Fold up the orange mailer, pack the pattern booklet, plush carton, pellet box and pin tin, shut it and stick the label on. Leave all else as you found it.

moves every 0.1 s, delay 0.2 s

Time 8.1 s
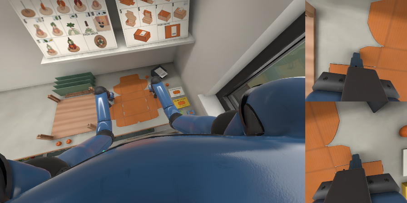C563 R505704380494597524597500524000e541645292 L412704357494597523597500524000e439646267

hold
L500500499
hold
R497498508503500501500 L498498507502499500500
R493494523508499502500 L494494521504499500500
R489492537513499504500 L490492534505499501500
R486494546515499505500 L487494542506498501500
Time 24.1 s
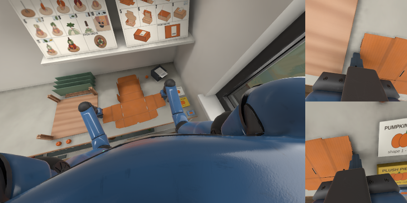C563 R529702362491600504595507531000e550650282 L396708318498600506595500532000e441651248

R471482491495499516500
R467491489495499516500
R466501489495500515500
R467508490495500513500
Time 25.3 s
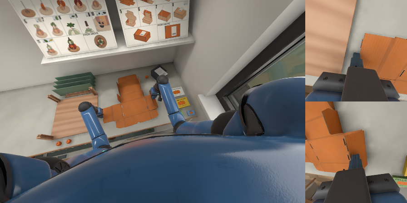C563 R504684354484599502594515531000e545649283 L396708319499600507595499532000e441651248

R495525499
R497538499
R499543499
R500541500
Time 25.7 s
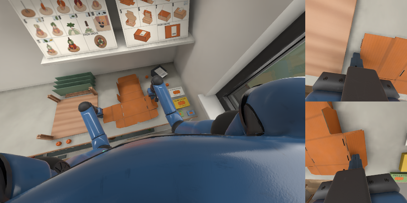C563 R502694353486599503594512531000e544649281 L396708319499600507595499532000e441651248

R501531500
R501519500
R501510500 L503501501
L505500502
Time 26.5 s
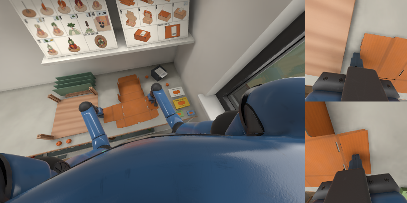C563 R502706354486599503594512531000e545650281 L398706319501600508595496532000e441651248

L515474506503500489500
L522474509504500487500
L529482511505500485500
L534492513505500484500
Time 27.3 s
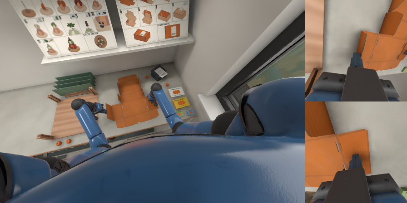C563 R502706354486599503594512531000e545650281 L415694325534592518588462529000e440651249

R506466494500500499500 L516485505
R512480486500500498500 L506463499500500501500
R518494477501500497500 L501471485498500506500
R521503472501500497500 L500493471496500512500
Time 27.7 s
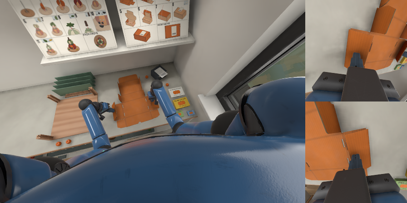C563 R504694350488599503594511531000e546650277 L424689327537591520586459529000e442651248

R523508470501500496500 L501512461495500516500
R523511471501500496500 L501523457494500517500
R519513475501500497500 L501528459495500516500
R515515480501500498500 L501528465496500514500
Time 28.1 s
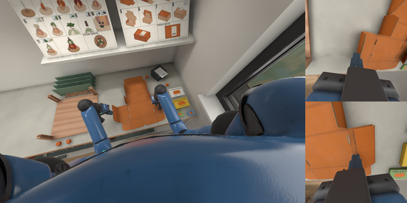C563 R514697338493600505595505531000e552652264 L424692312516598513593481531000e449652235

R509516487500500498500 L500527477496500510500
R505516494 L500525488497500506500
R501517498 L500522495499500503500
R500517499 L502518499
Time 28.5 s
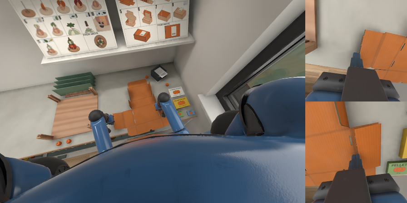C563 R519704332496600506595502531000e556652257 L425703301500600507595498532000e454651223

R500511499 L502510500
hold
R500506500500500500500
hold
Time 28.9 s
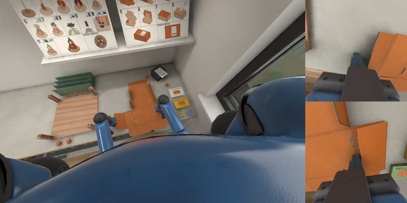C563 R519707332496600506595502531000e556652257 L425708301499600508595498532000e454651223

hold
hold
hold
hold
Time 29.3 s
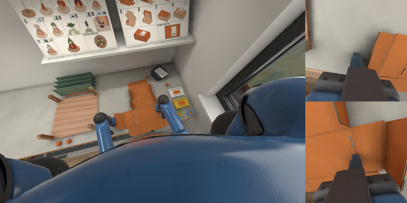C563 R519707332496600506595502531000e556652257 L425708301499600507595499532000e454651222

hold
R500508500497500508500 L502490501503500496500
R500510500495500515500 L504480502506499492500
R500510500497500512500 L506479505505499491500
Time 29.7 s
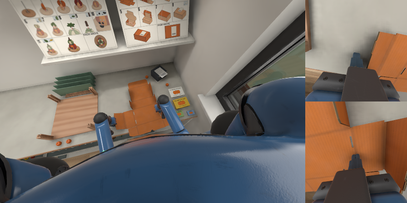C563 R519707332495600505595503532000e556652257 L425707301500600508595498532000e455651222

L508485507503500493500
L511489507502500494500
L513491507502500493500
L516490507502500491500
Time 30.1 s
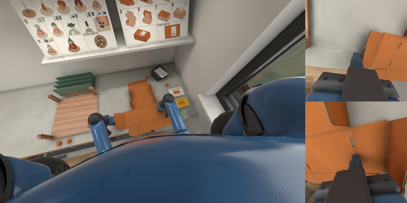C563 R519707332481598501593518531000e555652257 L428699303511598515594484532000e455651223

L519489508503500490500
L521490509503500491500
L523493509502500492500
L525499509502500491500
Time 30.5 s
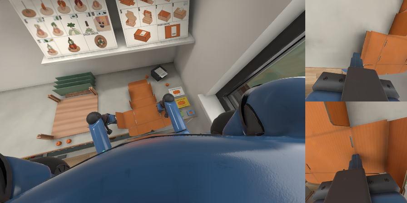C563 R519707332481598501593517531000e556652257 L436695306524595520591471531000e455651223

L527506510503500491500
L528511510502500494500
L526513510
L516509507
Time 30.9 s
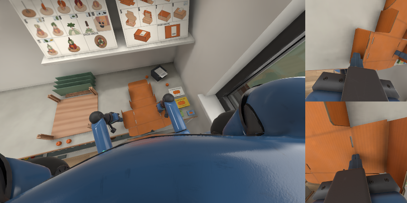C563 R519707332481598501593517531000e556652257 L449696310536590523586458529000e454651222

R500507500 L506500504
R500491500 L501478502
R499473501501500500530 L500460504501500501530
R497466510506501500500 L501466515504499507500
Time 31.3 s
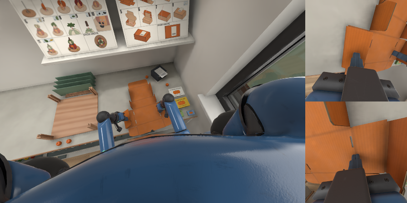C563 R519707332482598501593517531000e556652256 L453696311536590523586458529000e453651221

R494470520511501500500 L503483528506498514500
R490475533516501499500 L505494540509497519500
R487479543519501499500 L505498548510497521500
R486483545519501499500 L505501547510497520500
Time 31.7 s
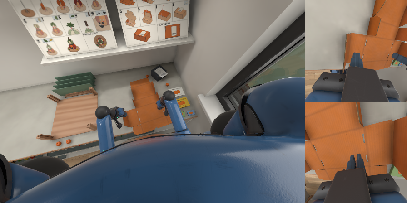C563 R516692340482597516594512532029e555652258 L454684323517593532592473529010e450652228

R488487542517502499500 L505502543510497518500
R490492533515502500500 L504503533508497515500
R493497523513501500500 L502504523507498512500
R496499512508500500500 L501503511504499507500
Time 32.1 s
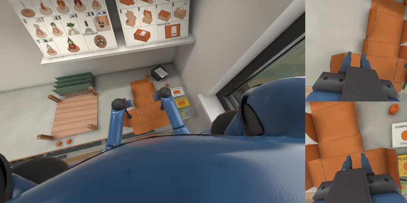C563 R510686357484590541595503532030e553652263 L456685340490589544595495531030e450652238

L500502502
R500500500501500500500
hold
R501499501 L501500501
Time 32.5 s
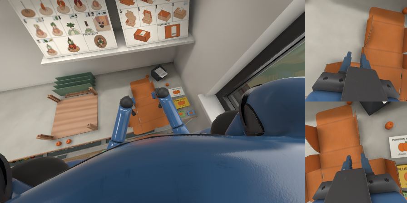C563 R509686361484587547595500532030e553652263 L456686344484587547595500532030e450652240

R508496507 L510501505502500497500
R515494513501499499500 L518503509503500495500
R515501512500498499500 L516504509500498500500
R511513508499498501500 L510504506498497504500
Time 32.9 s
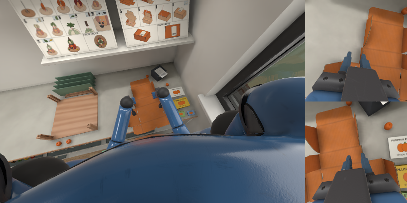C563 R512685363484587547595500532030e553652264 L459687345487586549595497532030e451652241

R505525504 L505517502498498503500
R502533501500500500490 L501531500499499501490
R500534499 L499534499
R500530498500500500470 L499530499501501500470
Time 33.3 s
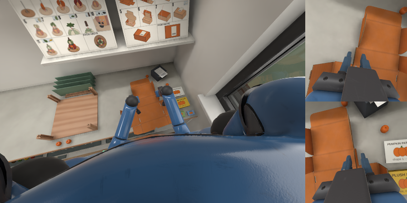C563 R515693366483587546594501534030e552652264 L463692347482587546594500535030e451652243

R500518499 L500518499
R500506500 L500506500500500500500
hold
R500501501
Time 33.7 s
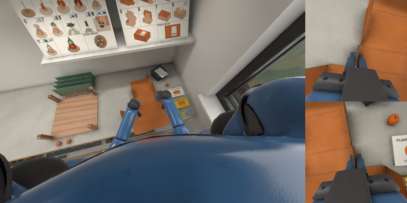C563 R515703366482587546594501534007e553652264 L463703348483586547594500534007e452652243

R495501502501500499500 L492500501
R487501503 L484500503
R479501505 L475500506
R472501508500501500500 L469500508499501501500
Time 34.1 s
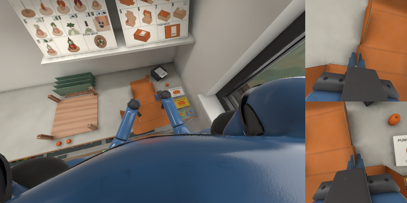C563 R512703367483587547594501534007e552652265 L460703348483586547594499534007e451652243

R468501511 L463500512
R465501513501502499500 L460501516499501501500
R464501516501502499500 L459500519499502501500
R464502518500502500500 L459500521499502501500
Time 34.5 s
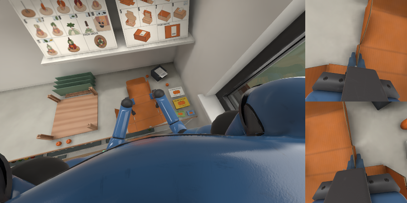C563 R498703371484587547595500532007e547651274 L446703354485587548595499532007e450651246

R466502520500503500500 L460500523499502501500
R468502520 L463500524499502501500
R472502520501502499500 L467500524499502501500
R476502519500503499500 L470500522500502501500
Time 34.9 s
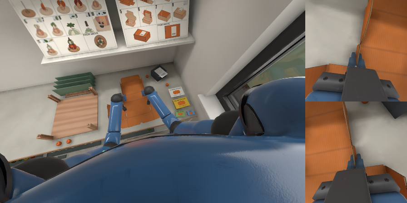C563 R483703379485587547596501528007e537647286 L430703364487587548596499528007e447650256

R480502516 L475500519500502501500
R485502513500502499500 L480500516
R491502510 L486500512499501502500
R495502506500501499519 L490500507500501502519
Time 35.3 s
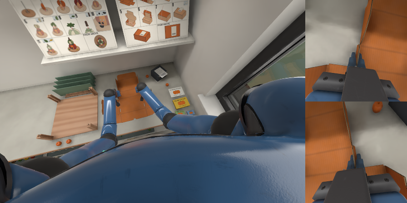C563 R473703386487587548597501525007e529642295 L420703372488587549597499525007e443646266

R499502503 L494500503500500501500
R501502501
hold
hold
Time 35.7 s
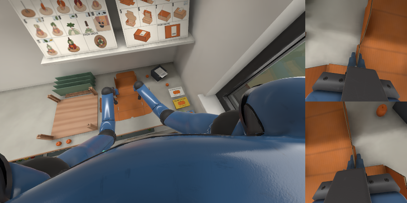C563 R471703388487587548597500524007e527640297 L417703374488587549597499525007e442646268

hold
hold
R500498499
R500494500 L500495499
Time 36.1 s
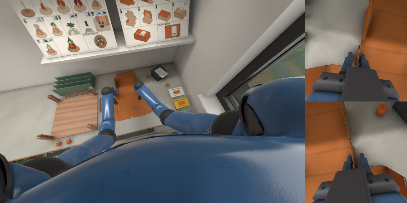C563 R472703387488587548597500524026e527640296 L417703374488587549597500525026e442646267

R500481500 L500481500
R500467500 L500467500
R501460497 L501460497
R502461492 L501461492499500500500
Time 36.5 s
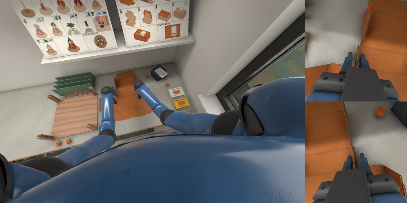C563 R472697387488587548597500524026e527641295 L417697374487586549597500525026e442646267

R508476479495500500500 L499476480495500499500
R514493466491500499474 L496494466491500498474
R518504456489500498500 L493507455489500497500
R521509449489500497500 L491513449489500497500
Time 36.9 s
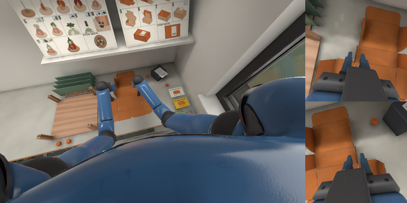C563 R474684381488589544597501524026e530644291 L417684367488589544597500525026e442647264

R523512447489500497500 L492516447489500497500
R525514448489500498500 L492517446489500497500
R530517452489500498500 L492518446489500496500
R535520458488500497500 L492519448489500496500
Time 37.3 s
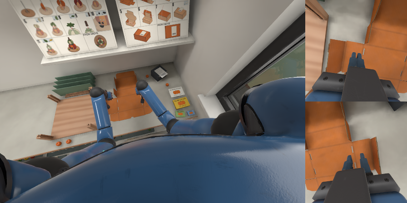C563 R484688359491595530597501524026e539649279 L414689345493595530597500525000e443650252

R538524467488500497500 L492521452489500497500
R537525477490500498500 L493522458490500498500
R528525487492500498500 L495522469492500498500
R517524495494500498500 L498521480494500499500
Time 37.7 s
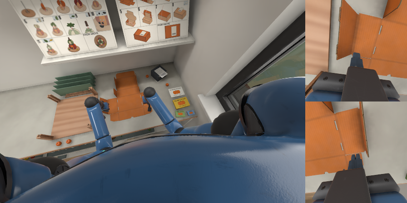C563 R501698342495599512597502524000e548651269 L410699321498599513597498525000e446652243

R507522498 L500519491496500500500
R501518499 L501517498
R499510500 L501510500
R500504500500500500500
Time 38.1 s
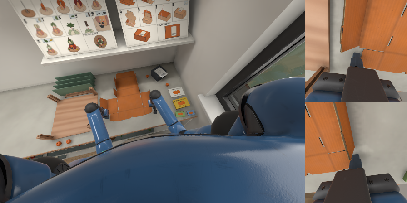C563 R506708340497600506597502524000e549652268 L410708316499600507597499525000e446652241

hold
hold
R497504500 L504502499500499499500
R494503500500499500500 L506502499
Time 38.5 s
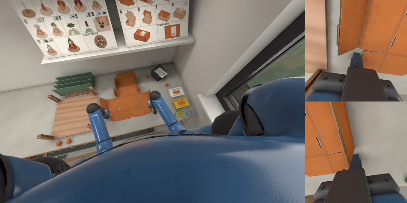C563 R505708341497600506597502524000e549652269 L410708317499600507597499525000e446652241

R489503499 L507502500
R489503498500500501500 L505502500
R491498498500500503500
R493493499499500505500
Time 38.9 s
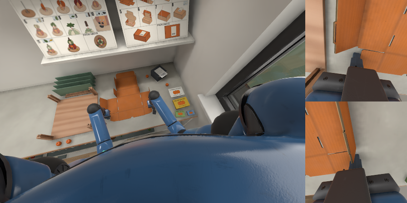C563 R503708340498600506597501525000e548651270 L411708316499600507597499525000e446652240

R492484499499500507500
R489478498498500509500
R486476497497500511500
R481477496497499513500
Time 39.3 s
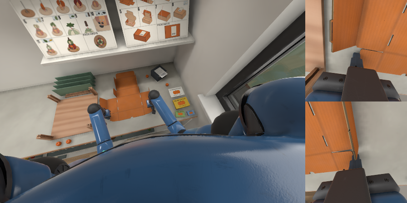C563 R501702339490599504597509525000e549652269 L412708316499600507597499526000e447652240

R476483495497500514500
R472491494496500515500
R470500493496500515500
R471507493497500514500
